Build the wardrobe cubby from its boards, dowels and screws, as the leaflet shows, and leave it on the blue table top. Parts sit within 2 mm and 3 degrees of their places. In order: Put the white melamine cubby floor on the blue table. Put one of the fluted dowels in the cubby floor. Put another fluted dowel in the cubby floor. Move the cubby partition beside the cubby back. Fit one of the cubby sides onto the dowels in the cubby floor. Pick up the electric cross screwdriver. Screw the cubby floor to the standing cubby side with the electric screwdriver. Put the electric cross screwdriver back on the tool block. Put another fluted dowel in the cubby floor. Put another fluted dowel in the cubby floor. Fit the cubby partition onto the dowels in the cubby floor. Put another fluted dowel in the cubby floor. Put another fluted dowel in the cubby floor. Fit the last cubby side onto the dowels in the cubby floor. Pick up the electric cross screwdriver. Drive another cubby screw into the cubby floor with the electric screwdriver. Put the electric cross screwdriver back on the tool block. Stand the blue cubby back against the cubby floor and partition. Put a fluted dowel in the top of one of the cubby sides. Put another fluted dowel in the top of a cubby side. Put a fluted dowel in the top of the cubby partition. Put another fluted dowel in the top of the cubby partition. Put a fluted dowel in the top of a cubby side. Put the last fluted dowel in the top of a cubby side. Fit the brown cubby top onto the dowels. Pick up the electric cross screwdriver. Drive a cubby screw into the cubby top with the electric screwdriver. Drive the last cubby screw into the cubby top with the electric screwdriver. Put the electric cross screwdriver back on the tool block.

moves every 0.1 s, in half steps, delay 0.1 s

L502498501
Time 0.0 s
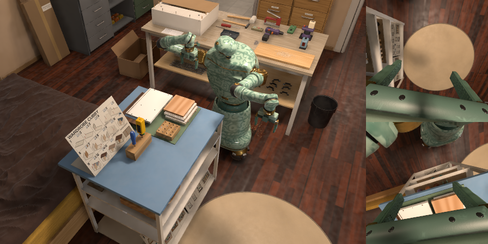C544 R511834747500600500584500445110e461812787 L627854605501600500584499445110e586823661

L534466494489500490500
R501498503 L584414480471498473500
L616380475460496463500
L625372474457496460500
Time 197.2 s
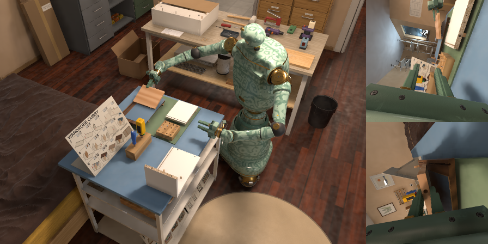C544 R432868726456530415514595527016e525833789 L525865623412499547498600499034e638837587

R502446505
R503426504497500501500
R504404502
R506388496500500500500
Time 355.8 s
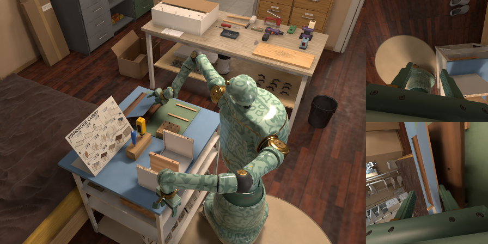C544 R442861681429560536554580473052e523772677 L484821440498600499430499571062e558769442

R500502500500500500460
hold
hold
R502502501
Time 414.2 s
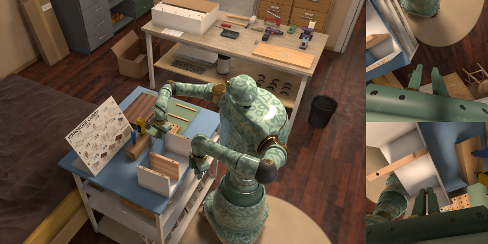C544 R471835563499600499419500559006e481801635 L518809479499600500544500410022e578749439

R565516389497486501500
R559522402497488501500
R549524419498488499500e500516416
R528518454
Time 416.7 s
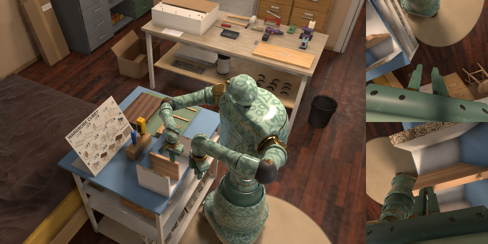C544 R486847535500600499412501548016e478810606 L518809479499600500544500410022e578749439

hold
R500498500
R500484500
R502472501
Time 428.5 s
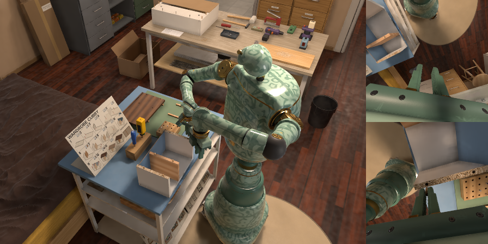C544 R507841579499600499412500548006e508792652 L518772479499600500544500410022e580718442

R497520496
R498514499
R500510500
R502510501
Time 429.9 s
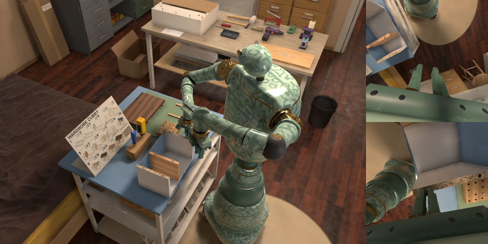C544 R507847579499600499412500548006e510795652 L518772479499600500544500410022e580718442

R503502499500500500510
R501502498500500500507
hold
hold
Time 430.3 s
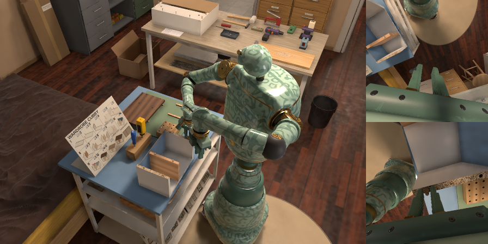C544 R507847579499600499412500548014e510796651 L518772479499600500544500410022e580718442

R501498503
R499484502
R500472500
R500480500
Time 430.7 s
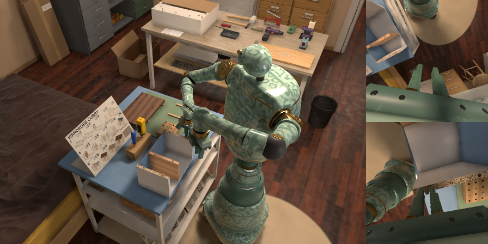C544 R507845579499600499412500548013e509795651 L518772479499600500544500410022e580718442

hold
hold
R500502500500500500487
hold
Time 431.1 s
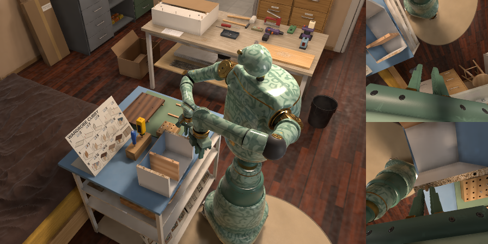C544 R507842579499600499412500548013e508793651 L518772479499600500544500410022e580718442

hold
hold
R502504501
R502512501
R500520500
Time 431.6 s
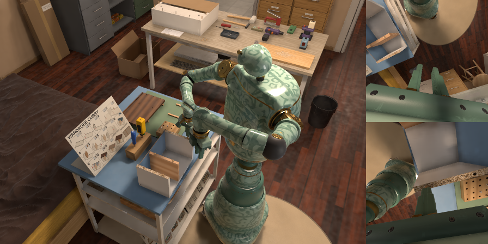C544 R507842579499600499412500548000e508793651 L518772479499600500544500410022e580718442

R500522500
R502526501
R502534501e509516500
R501536503e511518501
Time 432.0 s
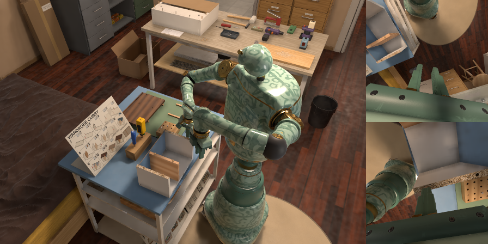C544 R507844578498600499412499548000e509794651 L518772479499600500544500410022e580718442

R501534503
R501534503
R501536503
R501536503
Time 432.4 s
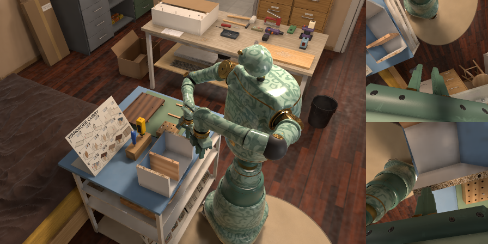C544 R507846578498600498412499548000e510796651 L518772479499600500544500410022e580718442

hold
hold
R501510503
R501490503504500497500
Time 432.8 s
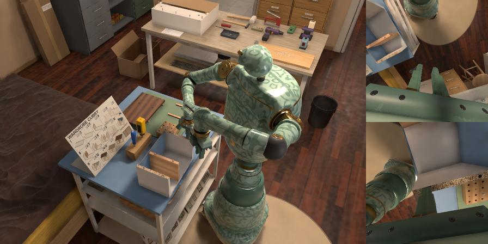C544 R507846578499600499412499548000e510796651 L518772479499600500544500410022e580718442

R501472503
R499466506500502500500
R483484536500514500500
R464508567501524498500
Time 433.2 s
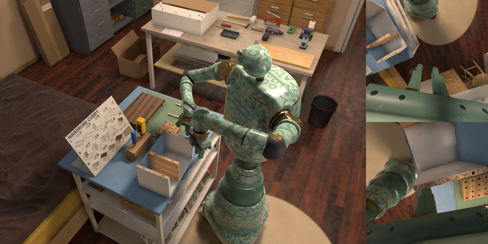C544 R506841580499600500413499550000e508793651 L518772479499600500544500410022e580718442

R453530586499530497500
R450544593498534499522
R449548595500536500500
R449548595502534501500
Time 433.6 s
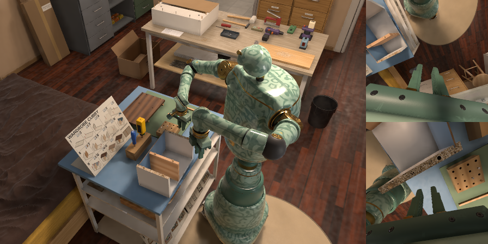C544 R496848599501600499428501569022e514783666 L518772479499600500544500410022e580718442

R449548595500534500500
R449548595500534500500
R450548593500534500500
R451548594500534500500
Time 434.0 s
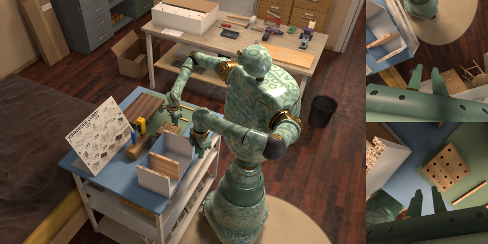C544 R484858620501600499449501586022e519773674 L518772479499600500544500410022e580718442

R451546594502534501500
R450548592502534501500
R459554578500528500500
R470556559499522502500
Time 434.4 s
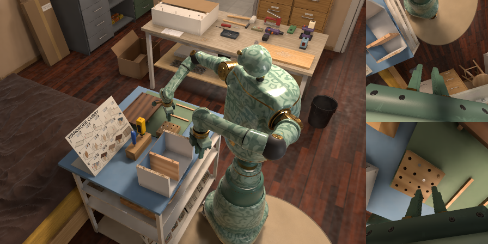C544 R472870643502600499475502597022e521774675 L518772479499600500544500410022e580718442

R486536531501512503500
R497512507
hold
R501502498500500500500
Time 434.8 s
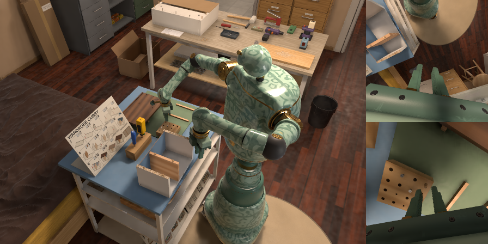C544 R470874647500600499480501598022e521776674 L518772479499600500544500410022e580718442

hold
hold
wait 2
R501502498
R499502497
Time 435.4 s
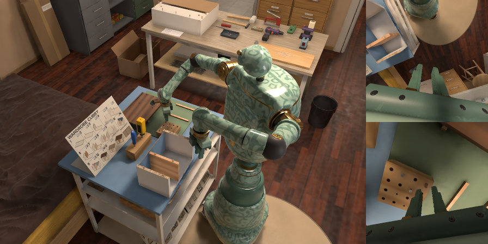C544 R470874647501600499481501598022e521776674 L518772479499600500544500410022e580718442

hold
hold
hold
R498518499
R495532497
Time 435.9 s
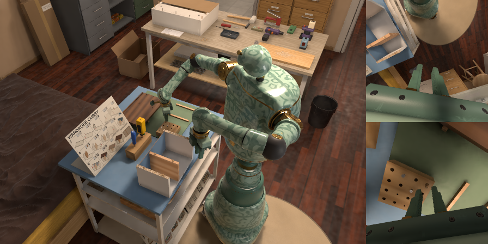C544 R470874646501600499480501598022e521777674 L518772479499600500544500410022e580718442

R496534500
R499528502
R502516501
hold
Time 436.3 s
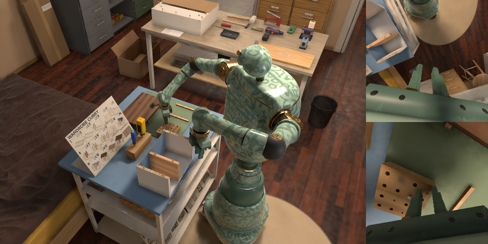C544 R469881646501600499480501598022e521783671 L518772479499600500544500410022e580718442

R500502500
R500502500500500500478
hold
hold
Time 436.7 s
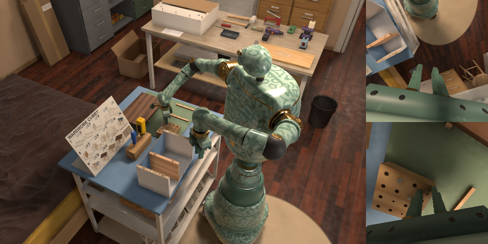C544 R469881646501600499480501598007e521783671 L518772479499600500544500410022e580718442

R500502500
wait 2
R500490500
R500478500
R500466500
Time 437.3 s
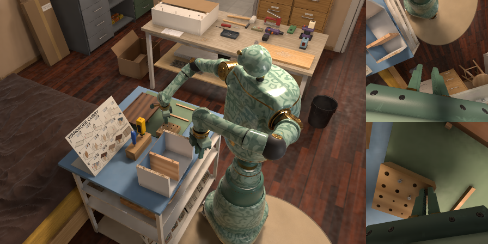C544 R469879646500600499481501598006e520780672 L518772479499600500544500410022e580718442

R503456495500498500500
R505440465500484500500
R513430431500468500500
R518434409500458500500
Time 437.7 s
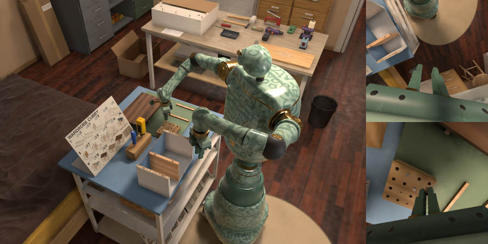C544 R470869643500600499475501597006e520774674 L518772479499600500544500410022e580718442

R520440397500452500500
R520442392500450500500
R520444392498450499500
R520444392498452499500
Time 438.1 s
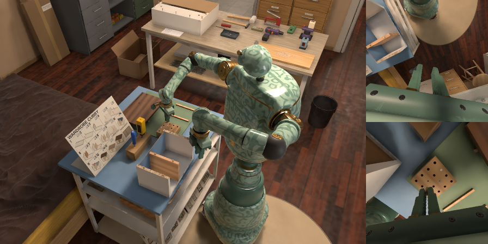C544 R474855621499600500443500582006e518774673 L518772479499600500544500410022e580718442

R521446393499452502500
R519458403499456502500
R516470419500462500500
R510486451500478500500
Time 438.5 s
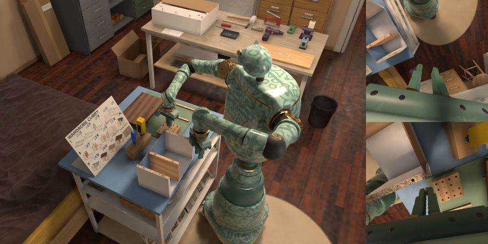C544 R479842596499600499416500554006e509784661 L518772479499600500544500410022e580718442

R503498484
hold
hold
hold
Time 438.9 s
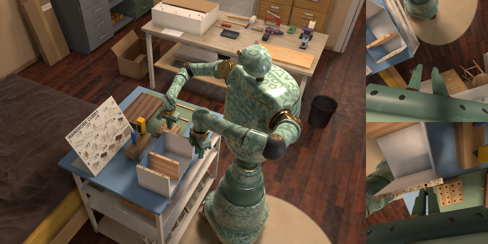C544 R480841592499600499413499549006e509785660 L518772479499600500544500410022e580718442

hold
R502512496
R503520493
R503518495
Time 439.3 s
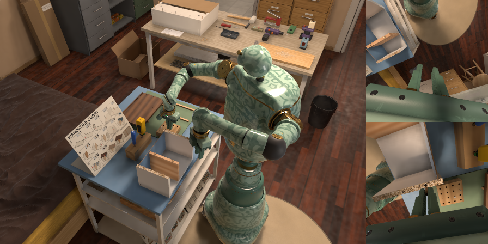C544 R480842592499600499413500549006e509785659 L518772479499600500544500410022e580718442

R501512498
R500510500
R500510500
R502510501
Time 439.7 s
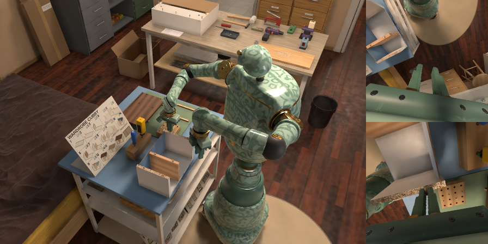C544 R480844591499600499413499549006e509787658 L518772479499600500544500410022e580718442

R502514501
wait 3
R502512501
hold
hold
R502512501501500498500
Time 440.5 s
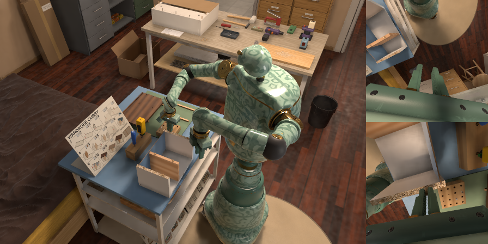C544 R480845591498600499413499549006e509787658 L518772479499600500544500410022e580718442

hold
hold
R503508499
R502504501
R502500501
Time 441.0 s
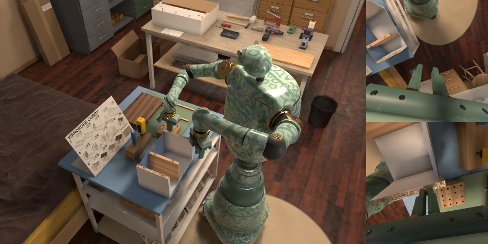C544 R480844591499600499413499549006e509787658 L518772479499600500544500410022e580718442

R503496499
R501494498
R498500499
hold
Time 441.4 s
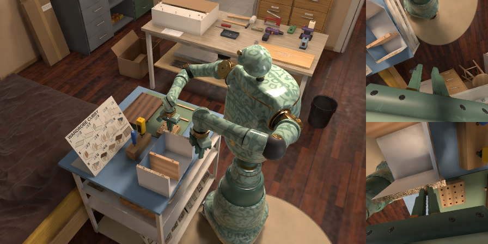C544 R480843591499600499413500549006e508786658 L518772479499600500544500410022e580718442

R498506499
R500508500
R502510501
R500510500
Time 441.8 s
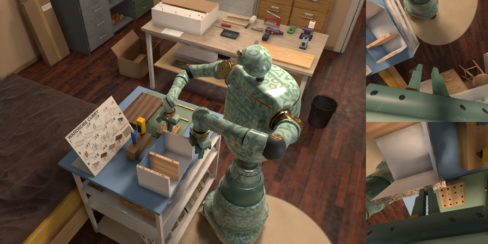C544 R480844591499600499413500549006e509787658 L518772479499600500544500410022e580718442

R500512500
hold
hold
hold
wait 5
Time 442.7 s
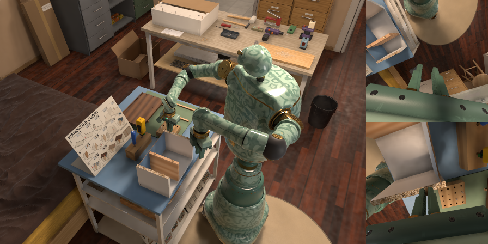C544 R480844591499600499413500549006e509787658 L518772479499600500544500410022e580718442

hold
R500508500
R500504500
R500500500
R500496500
R501496498
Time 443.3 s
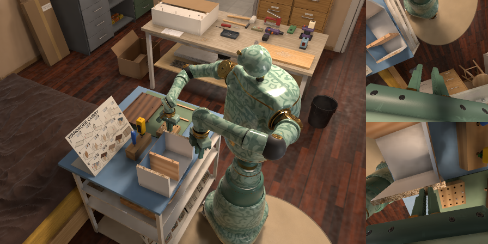C544 R479844591499600499413500549006e508787658 L518772479499600500544500410022e580718442

hold
hold
R500506500
R500508500
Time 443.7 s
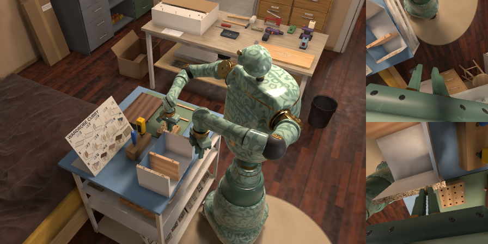C544 R479844591499600499413500549006e508787658 L518772479499600500544500410022e580718442

R500510500
R502510501
R502512501
hold
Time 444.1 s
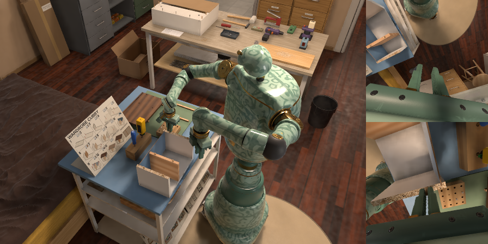C544 R479844591499600499413499549006e508787658 L518772479499600500544500410022e580718442

hold
hold
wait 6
R502508501
R502504501
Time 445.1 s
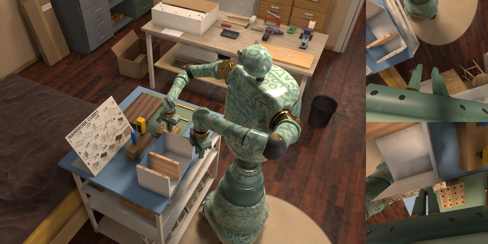C544 R479844591499600499413499549006e508787658 L518772479499600500544500410022e580718442

R502500501
R500496500
hold
R499500497
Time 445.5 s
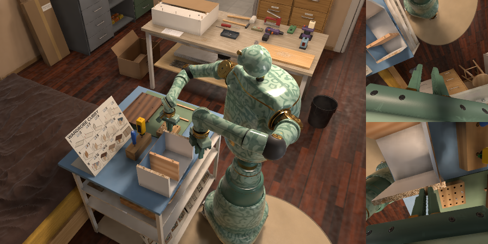C544 R479844591499600499413500549006e508787658 L518772479499600500544500410022e580718442

hold
R500506500
R502508501
R502510501
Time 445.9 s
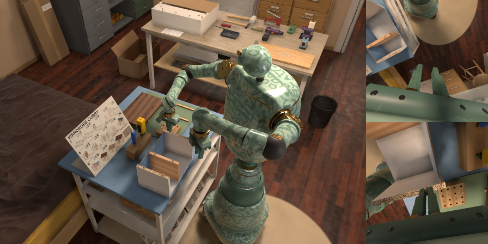C544 R479844590499600499413500549006e508787657 L518772479499600500544500410022e580718442

R500510500
R500512500
hold
hold
hold
